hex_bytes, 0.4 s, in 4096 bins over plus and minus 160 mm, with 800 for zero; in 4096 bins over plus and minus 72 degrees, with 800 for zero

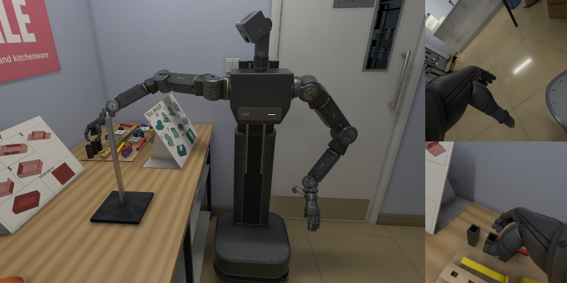R -623 496 1209, -4 90 -44, -100 0 8, 36, tips 13 15 104, 20 63 105, 5 64 105, -8 34 56, -18 33 50. L 467 892 1022, 0 100 0, 10 0 99, 81, tips 13 10 103, 18 -89 104, 3 -90 105, -11 -90 102, -24 -88 86. Base. Camera 1386, -1 39 92, 100 2 0

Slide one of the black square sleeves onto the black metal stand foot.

7D67FC8688008008008DD800800800800800800800800800800800800800800800800800800800800800000800800800800800800800800800800800800800800800800800800
